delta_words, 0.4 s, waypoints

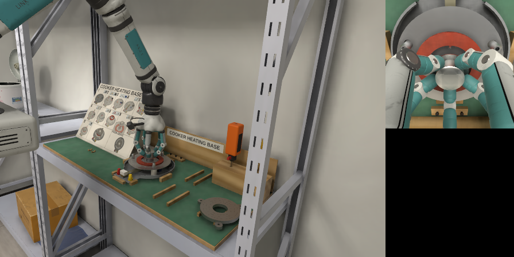R -140 365 908, -2 100 -3, 4 3 100, 31, tips 0 -24 146, 23 -8 146, 14 19 145, -13 19 146, -22 -8 146. Base. Camera 451, 2 28 96, 100 -6 0

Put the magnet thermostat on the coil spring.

R right 1 down 5 away 1 close 15t500508496i489504495m492491494r507489494l512503494
